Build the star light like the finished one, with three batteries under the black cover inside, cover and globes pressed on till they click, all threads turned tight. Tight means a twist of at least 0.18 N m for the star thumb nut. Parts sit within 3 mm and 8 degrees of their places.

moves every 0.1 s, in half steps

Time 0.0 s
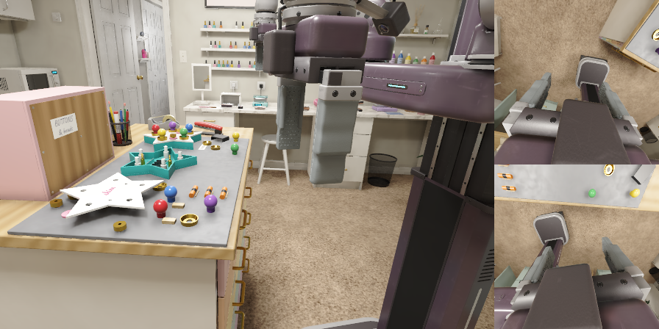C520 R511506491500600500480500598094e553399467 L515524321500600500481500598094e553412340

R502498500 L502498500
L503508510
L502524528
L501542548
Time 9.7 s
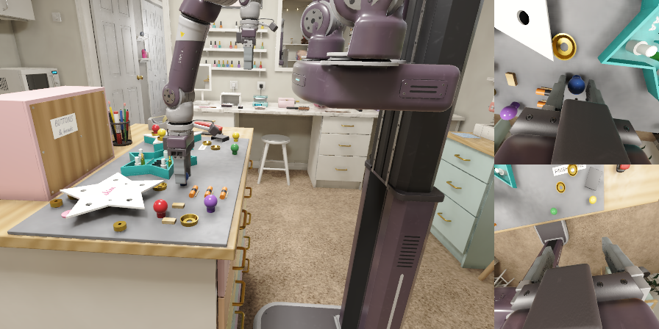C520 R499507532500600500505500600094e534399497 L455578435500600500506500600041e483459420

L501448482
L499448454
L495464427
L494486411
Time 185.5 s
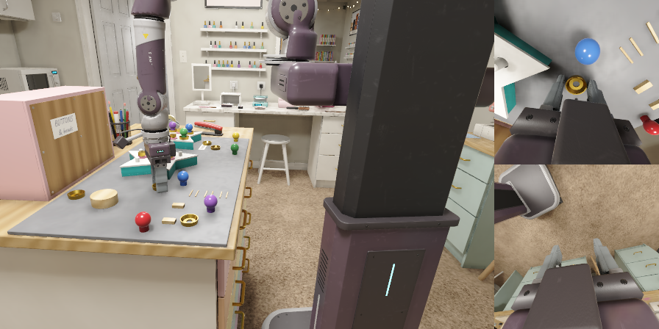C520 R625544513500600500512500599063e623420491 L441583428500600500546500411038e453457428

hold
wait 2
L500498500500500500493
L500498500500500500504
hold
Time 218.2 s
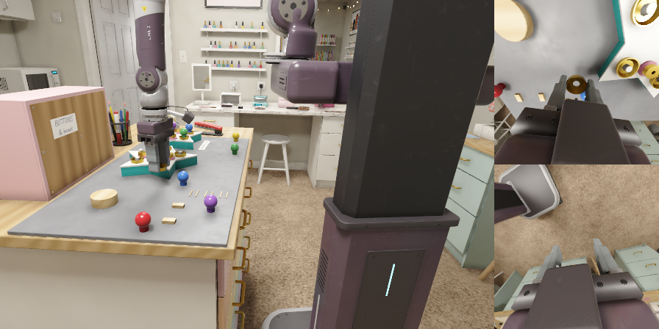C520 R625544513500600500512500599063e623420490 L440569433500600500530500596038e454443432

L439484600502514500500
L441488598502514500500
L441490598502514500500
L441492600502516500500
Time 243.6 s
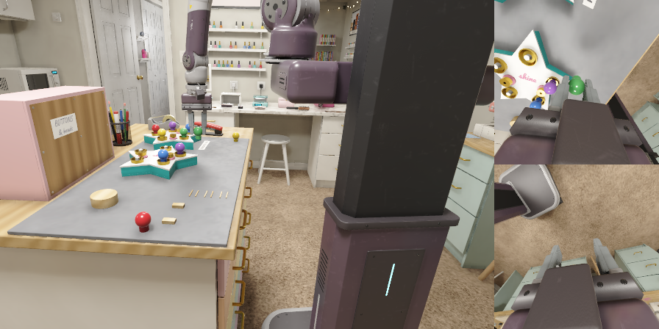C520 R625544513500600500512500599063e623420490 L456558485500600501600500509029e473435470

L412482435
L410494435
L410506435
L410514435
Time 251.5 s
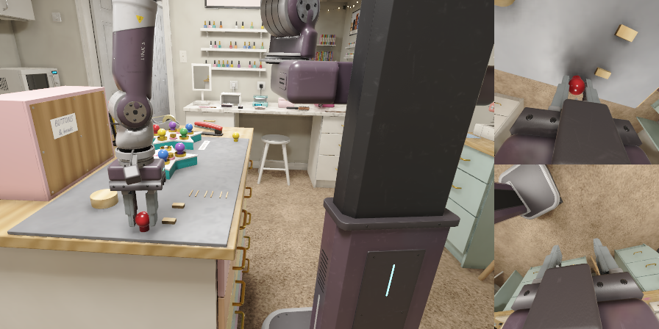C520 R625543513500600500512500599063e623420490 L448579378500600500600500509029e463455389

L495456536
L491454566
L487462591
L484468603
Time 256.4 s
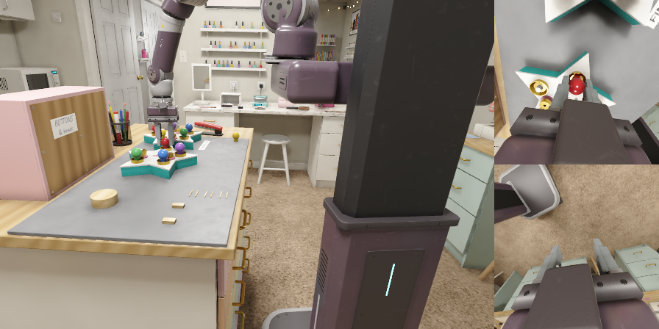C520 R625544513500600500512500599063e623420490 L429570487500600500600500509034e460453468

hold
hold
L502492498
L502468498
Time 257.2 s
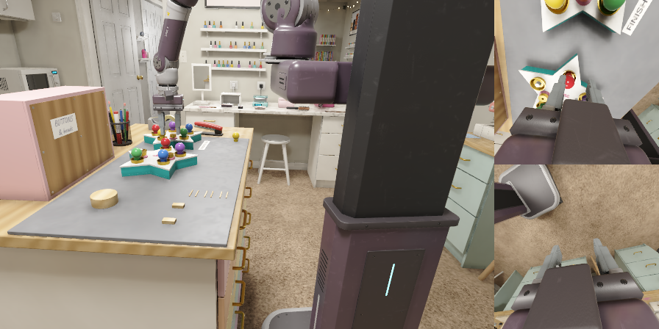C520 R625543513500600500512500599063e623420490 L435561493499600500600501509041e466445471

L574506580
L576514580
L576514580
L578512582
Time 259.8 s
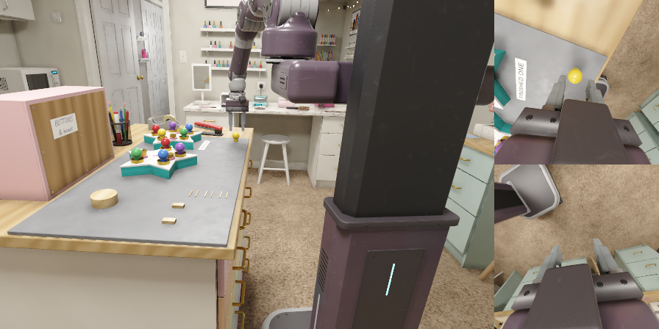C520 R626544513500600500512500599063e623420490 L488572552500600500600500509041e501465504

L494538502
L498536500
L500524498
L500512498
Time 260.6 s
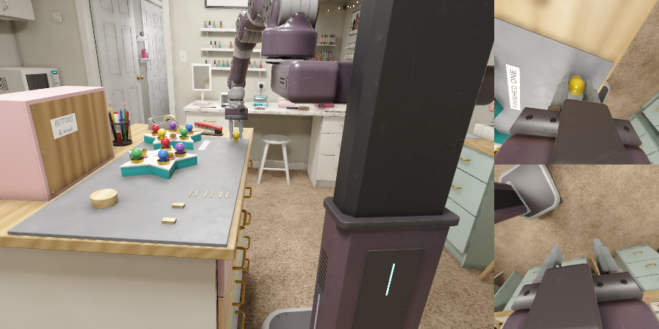C520 R626544513500600500512500599063e623420490 L487579553500600500600500509030e501474505

hold
hold
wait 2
L489476487
L476458474
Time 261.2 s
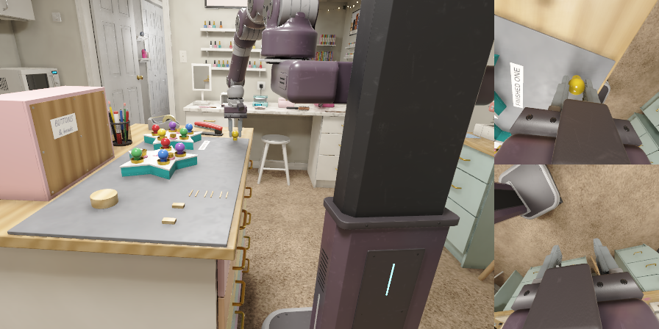C520 R626544513500600500512500599063e623420490 L486578552500600500600500509029e500472504

L455456453
L437466433
L427472425
L425474424
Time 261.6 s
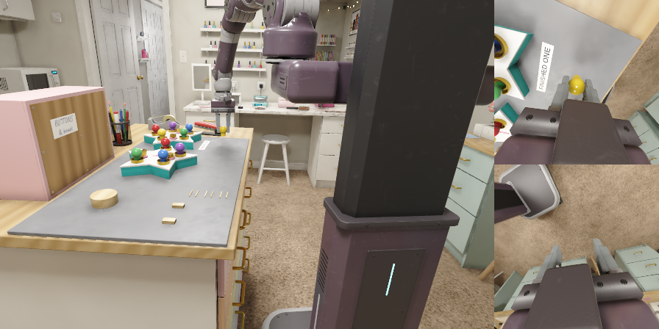C520 R626544513500600500512500599063e623420490 L474570540500600501600500509029e492459499

L425474424
L427474425
L425474424
L425474422
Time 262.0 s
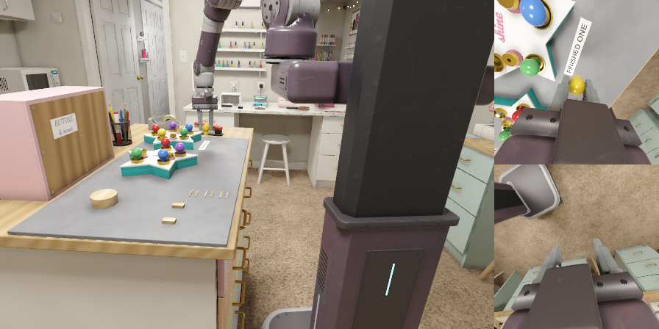C520 R625544513500600500512500599063e623420490 L457564523500600500600500509029e481451490

L425474422
L427474423
L427474425
L427474425
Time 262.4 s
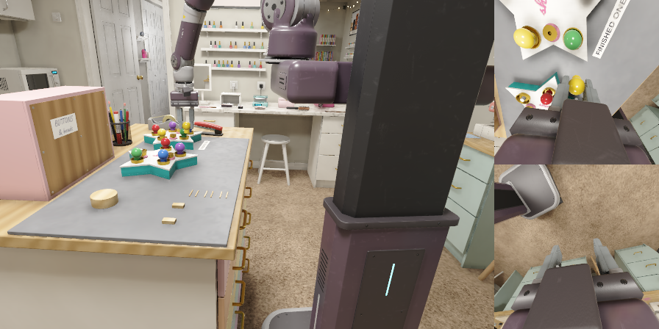C520 R625544513500600500512500599063e623420490 L443560509501600500600499509029e472446480

L425476424
L427484425
L425490422
L427498425
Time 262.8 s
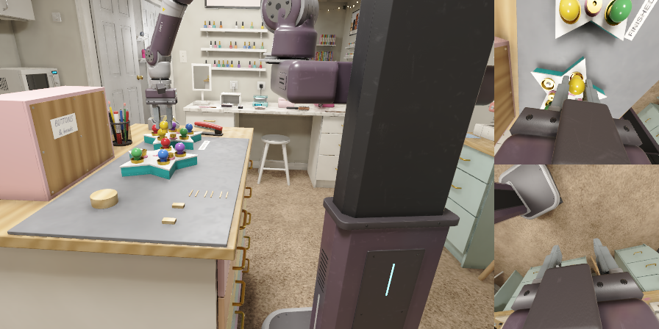C520 R625544513500600500512500599063e623420490 L425556491501600500600499509029e463445469

L429514425
L433528431
L448534444
L463532459
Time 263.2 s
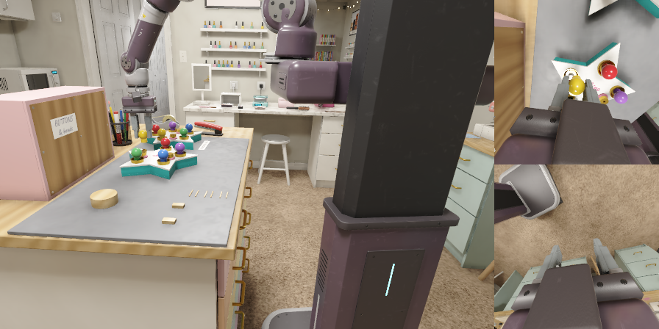C520 R625543513500600500512500599063e623420490 L413562478501600500600499509029e455452460

L480520478
hold
hold
L504496498
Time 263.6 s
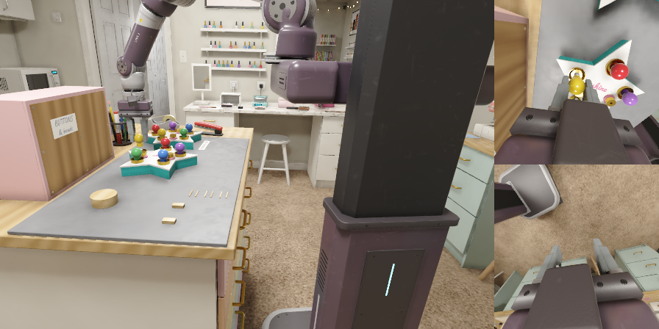C520 R625544513500600500512500599063e623420490 L411564477500600500600500509029e453455459

L502498498
L502506496
L502512496
L504514496
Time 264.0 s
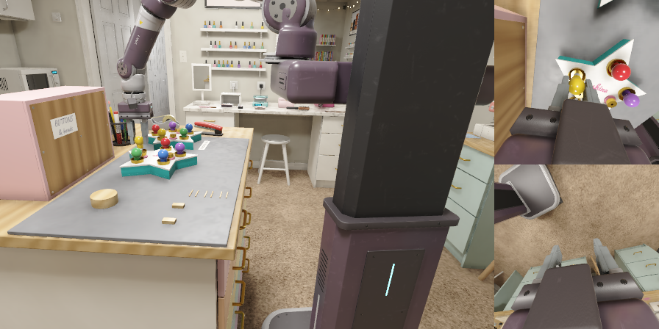C520 R625544513500600500512500599063e623420490 L411566476500600500600500509029e453456459

L504512498
L502508498
L502506498
L502508498
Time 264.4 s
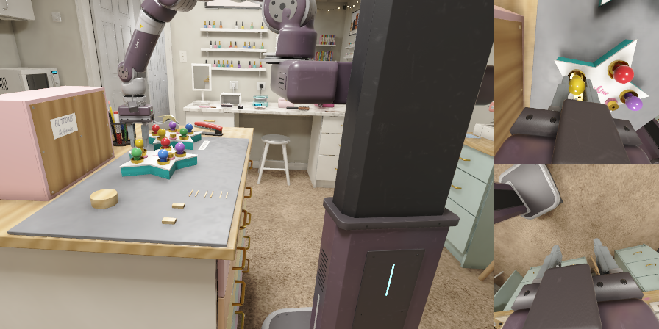C520 R625544513500600500512500599063e623420490 L411569476500600500600500509029e453458459

L502510498
L502506498
hold
hold
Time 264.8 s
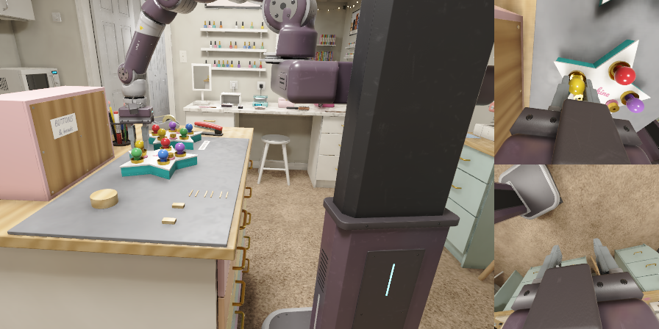C520 R625544513500600500512500599063e623420490 L411569476500600500600500509029e452459459

L502512498
L502522498
L502522498
hold
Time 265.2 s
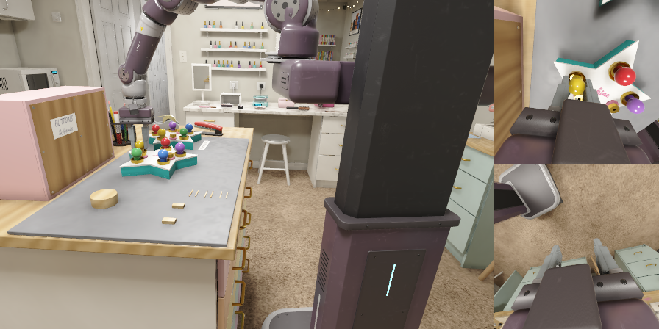C520 R626544513500600500512500599063e623421491 L411570476500600500600500509029e452460459

L502512498500500500500
L502504496
L502502496
hold
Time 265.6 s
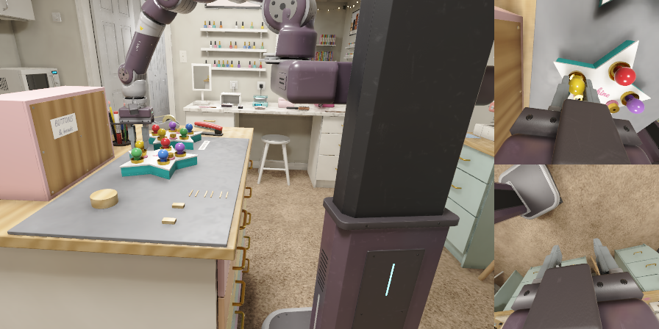C520 R625544513500600500512500599063e623421490 L411570476500600500600500509029e452459459

hold
L502502498500500500512
hold
hold
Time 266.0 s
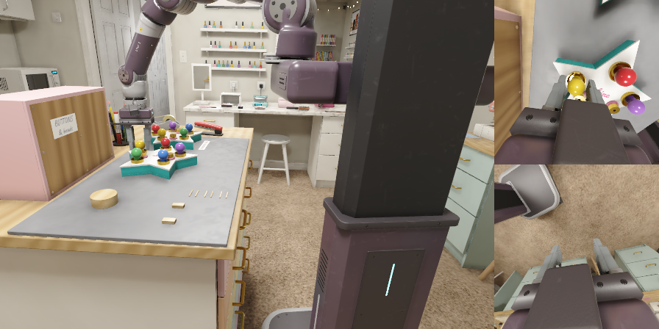C520 R625544513500600500512500599063e623421490 L411570476500600500600500509041e452460459

hold
L502492498
L502472498
L504448496
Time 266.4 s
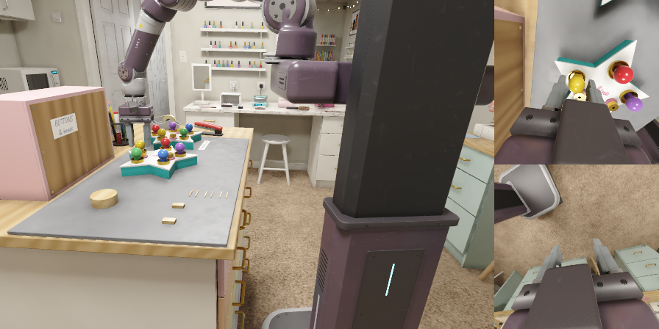C520 R625543513500600500512500599063e623420490 L411567476500600500600500509041e453458459

L515428493
L529420486500500500507
L554430476
L575450467500500498507
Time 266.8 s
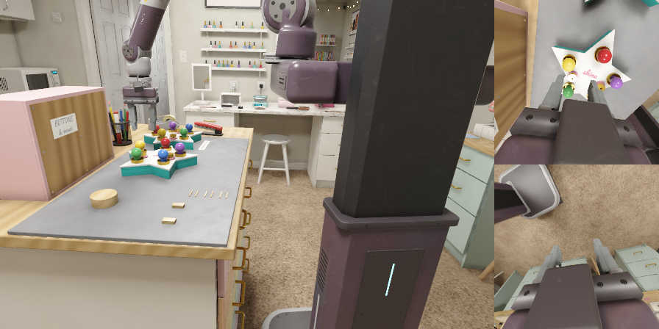C520 R625544513500600500512500599063e623420490 L419552473499600500600501509053e458442457

L583462464
L585466462498500498505
L585468462
L583470464
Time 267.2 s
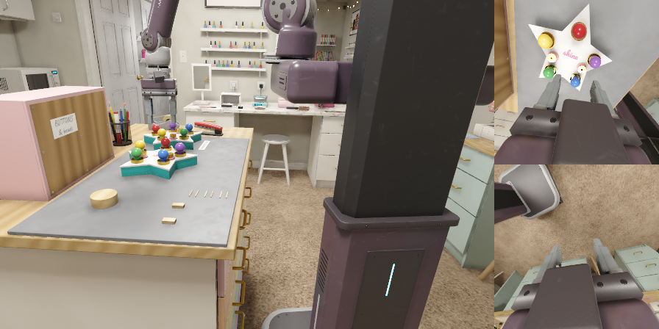C520 R625544513500600500512500599063e623420490 L434546466499600500600501509058e467429453

L566474471
L546482479
L525492490
L508496497500500500503
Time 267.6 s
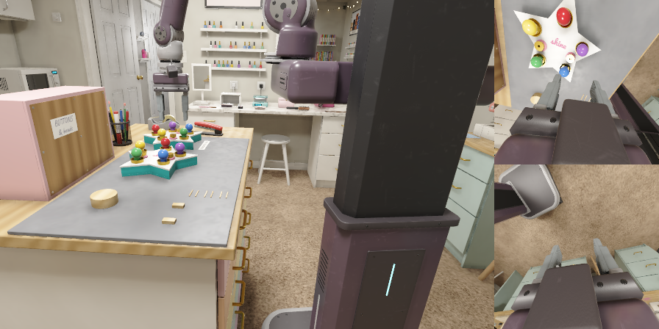C520 R626544513500600500512500599063e623420490 L445543462500600500600500509058e472423451

hold
hold
hold
hold
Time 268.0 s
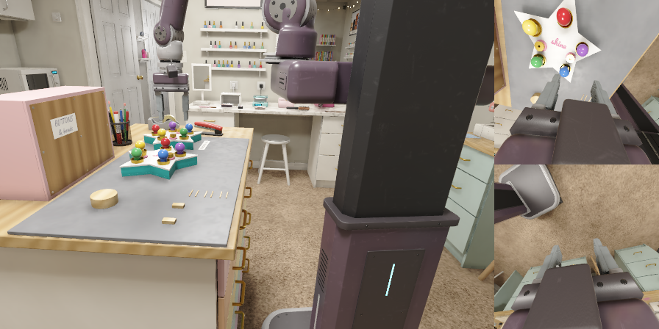C520 R625544513500600500512500599063e623420490 L444543462500600500600500509061e472422451

hold
hold
hold
hold
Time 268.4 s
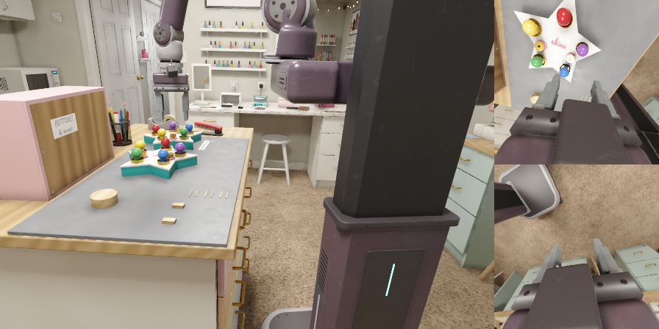C520 R625544513500600500512500599063e623420490 L444543462500600500600500509061e472422451

done
